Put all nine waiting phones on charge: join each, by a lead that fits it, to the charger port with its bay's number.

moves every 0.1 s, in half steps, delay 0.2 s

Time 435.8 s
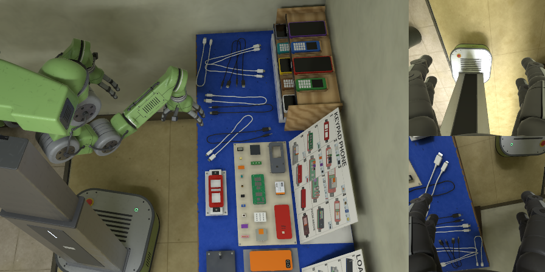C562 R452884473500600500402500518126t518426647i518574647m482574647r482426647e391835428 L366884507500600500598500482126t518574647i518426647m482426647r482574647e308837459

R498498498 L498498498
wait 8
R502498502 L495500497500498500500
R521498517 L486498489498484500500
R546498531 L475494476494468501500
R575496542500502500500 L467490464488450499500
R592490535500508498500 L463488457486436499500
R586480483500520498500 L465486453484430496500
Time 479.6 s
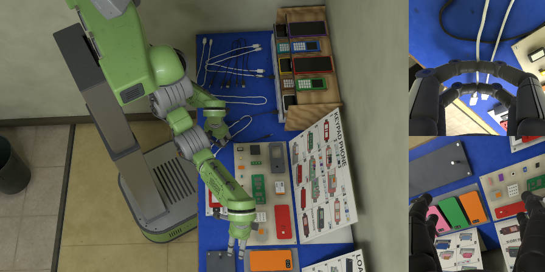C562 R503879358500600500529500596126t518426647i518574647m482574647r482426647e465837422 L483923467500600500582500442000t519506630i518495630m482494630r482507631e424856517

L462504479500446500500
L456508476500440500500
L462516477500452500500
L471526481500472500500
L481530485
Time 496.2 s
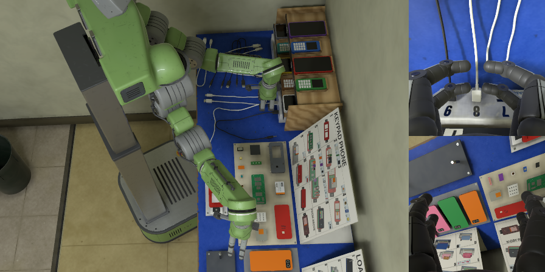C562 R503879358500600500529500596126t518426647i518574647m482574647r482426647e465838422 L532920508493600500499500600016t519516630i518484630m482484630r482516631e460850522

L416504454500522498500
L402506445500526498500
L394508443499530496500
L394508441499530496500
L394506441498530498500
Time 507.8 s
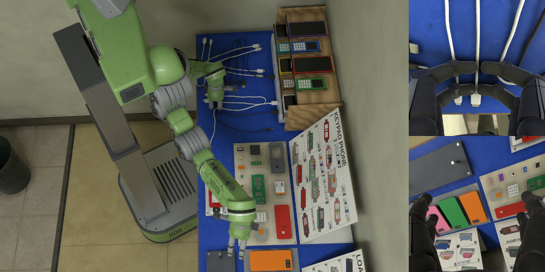C562 R503879358500600500529500596126t518426647i518574647m482574647r482426647e465838422 L483932518501600506489507401000t518510627i518495626m482491627r482508627e408866532

Lt500497503i500501504m500496503r500504503
Lt500496501
Lt500495501i500500502
Lt500495500i500498501
Lt500496500
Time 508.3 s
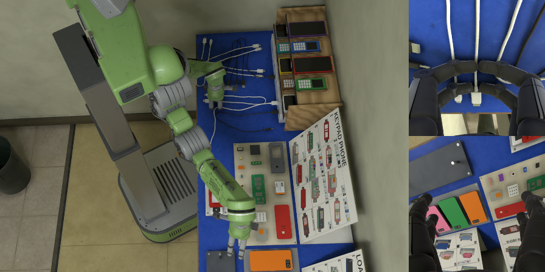C562 R503879358500600500529500596126t518426647i518574647m482574647r482426647e465838422 L483931518501600506490507401000t518507631i518493629m482487631r482512630e407866532

Lt500496500
Lt500496500
Lt500500499m500501499r500500501
Lt500498498i500504499m500506498r500495498
Lt500496496i500508497m500509496r500491496
Lt500494496i500510496m500510495r500490495
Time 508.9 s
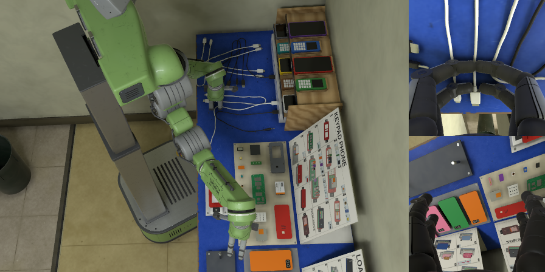C562 R503879357500600500529500596126t518426647i518574647m482574647r482426647e465838422 L483931517501600506489506401000t518504630i518491629m482487630r482511630e407866532

L498502502i500508496m500506496r500494496
L498490502i500509496m500507496r500494496
L497476503r500493496
L500460502i500508496m500506497r500495497
L498454502t500496497i500505498m500503499r500498499
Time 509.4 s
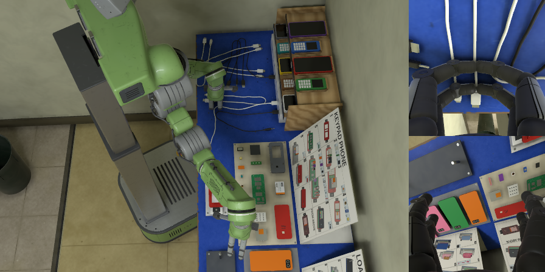C562 R503879358500600500529500596126t518426647i518574647m482574647r482426647e465838421 L483930518501600506489506401000t518504630i518493629m482492629r482508629e407866532

L498468500t500496498i500504499
Li500505498r500497499
Lt500495497i500507497m500504498r500496498
Lt500494496i500508496m500506497r500494497
Lt500493495i500509495m500507496r500493496
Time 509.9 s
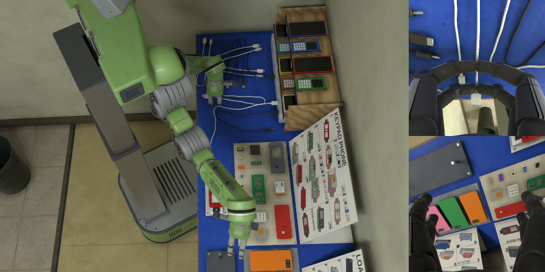C562 R503879358500600500529500596126t518426647i518574647m482574647r482426647e465838421 L483922518501600506489506401000t518504631i518493630m482492629r482508629e408865532

Lt500492495i500510495m500508496r500492496
L500496502500496500500t500491494i500512493m500509495r500491495
L500478502500482500500t500489492i500515490m500513492r500487492
L502456502500464500500i500516490
L502436502500446500500t500489492
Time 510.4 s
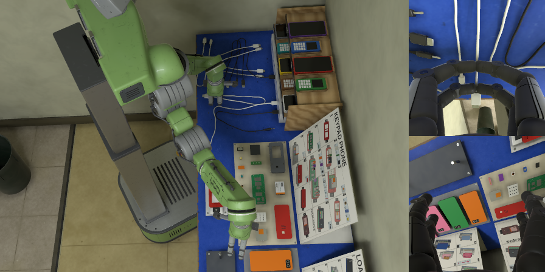C562 R503879358500600500529500596126t518426647i518574647m482574647r482426647e465838422 L483922518500600507492507401000t518503631i518492630m482492629r482507629e408864532

L503424503500434500500m500513492r500487492
L503422503500428500500
L503428503500426500500
L505440505500428502500
L507448506500428502500
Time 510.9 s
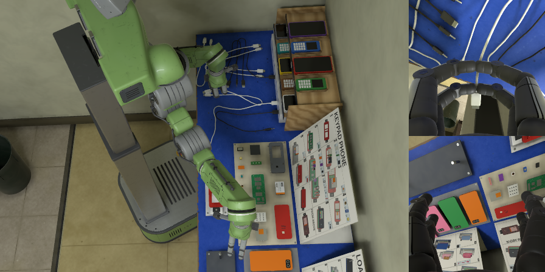C562 R503879358500600500529500596126t518426647i518574647m482574647r482426647e465838421 L484903518498600506547506412000t518503631i518492630m482492629r482507629e413860531

L507454506500428502500
L505456505500428502500
L505458503500428500500
L504458501502428500500
L504458499500430500500
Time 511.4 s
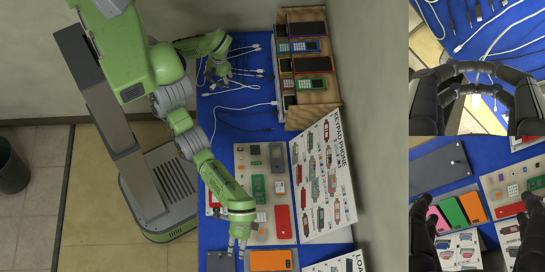C562 R503879358500600500529500596126t518426647i518574647m482574647r482426647e465838422 L486890519494600502592506461000t518503631i518492630m482492629r482507629e417850530

L504458499500430500500
L504462499500428500500
L507468497500428500500
L511482498500428502500
L515494499498430500500
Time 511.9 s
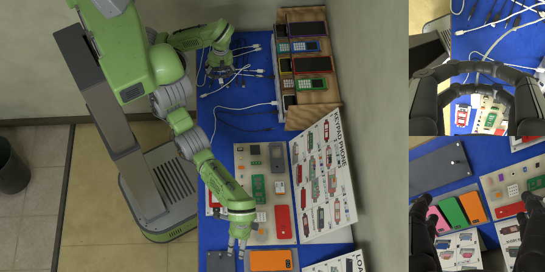C562 R503879358500600500529500596126t518426647i518574647m482574647r482426647e465838422 L488879518494600499596506528000t518503631i518492630m482492629r482507629e419840530

L518508500498428500500
L522522501500428500500e515516499
L526530502500430500500
L530538503500428500500e516524500
L538550503500428500500
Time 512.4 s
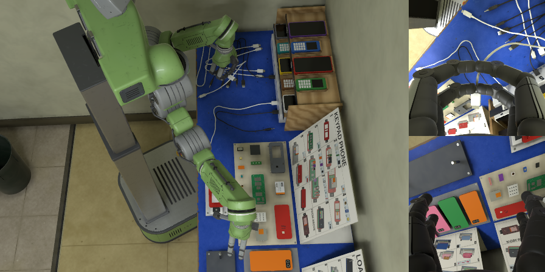C562 R503879358500600500529500596126t518426647i518574647m482574647r482426647e465838422 L493881518496600495558507581000t518503631i518492630m482492629r482507629e424843530

L547562500500432500500
L557574503502448502500
L563586504501468504500
L565592504501484504500
L562592506503496505500
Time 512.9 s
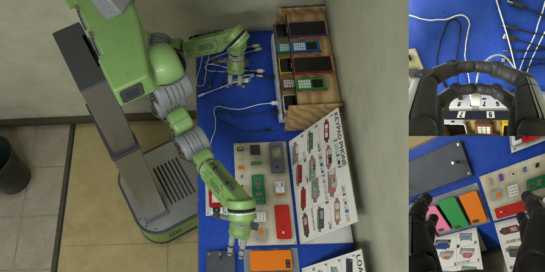C562 R503879358500600500529500596126t518426647i518574647m482574647r482426647e465838422 L506898518496600494504506600000t518503631i518492630m482492629r482507629e436853529

L558588507501502504500
L556580505502502502500
L549554503
L538526503500502498500
L520508502
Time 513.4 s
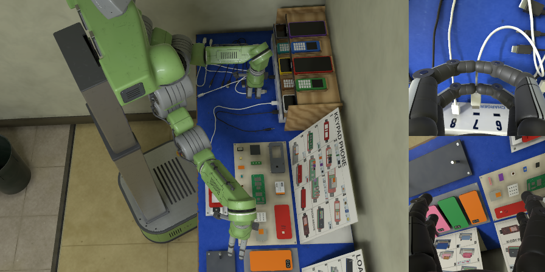C562 R503879358500600500529500596126t518426647i518574647m482574647r482426647e465838422 L523921519489599496499504600000t518503631i518492630m482492629r482507629e454852528

L506500501
hold
hold
L502494498500496500500
L509492498500492500500
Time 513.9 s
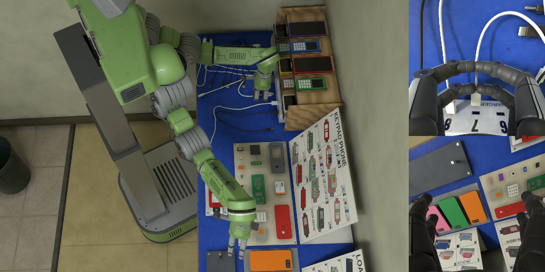C562 R503879358500600500529500596126t518426647i518574647m482574647r482426647e465838422 L527923520490599496500504600000t518503631i518492630m482492629r482507629e457850528

L510496500500494500500
L508502502
L508502502
L506502501
hold
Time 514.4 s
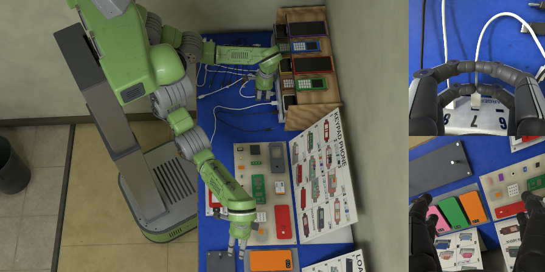C562 R503879358500600500529500596126t518426647i518574647m482574647r482426647e465838422 L530923519490599495496504600000t518503631i518492630m482492629r482507629e460848528

hold
hold
hold
L494500501
L492502500
hold
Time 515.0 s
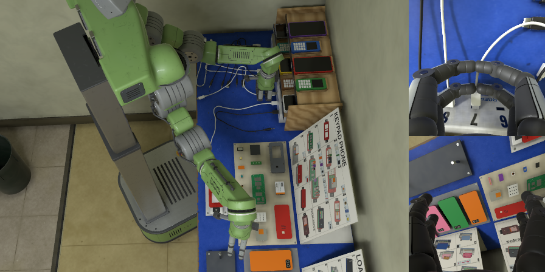C562 R503879358500600500529500596126t518426647i518574647m482574647r482426647e465838422 L531923519490599495496504600000t518503631i518492630m482492629r482507629e461848528

L500498500
L504498501
L504500501
hold
hold
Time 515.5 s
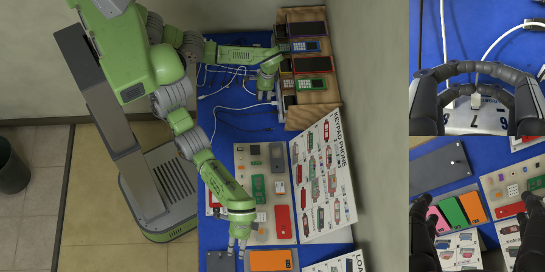C562 R503879358500600500529500596126t518426647i518574647m482574647r482426647e465838422 L531923519490599495496504600000t518503631i518492630m482492629r482507629e461848528

hold
hold
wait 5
L500492502500500510500
L502488502498500518500
L504488501499500520500
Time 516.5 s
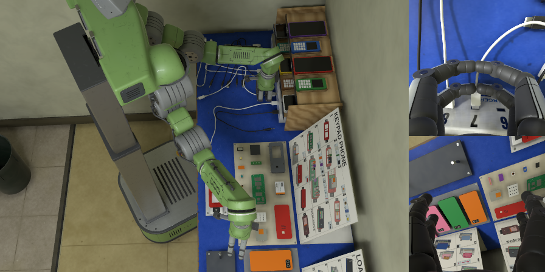C562 R503879358500600500529500596126t518426647i518574647m482574647r482426647e465838422 L531924519489599495496504600000t518503631i518492630m482492629r482507629e464846528

L506488501500500518500
L510488502502500511500
L512492503
L516492502502500498500
L516492502503502497500
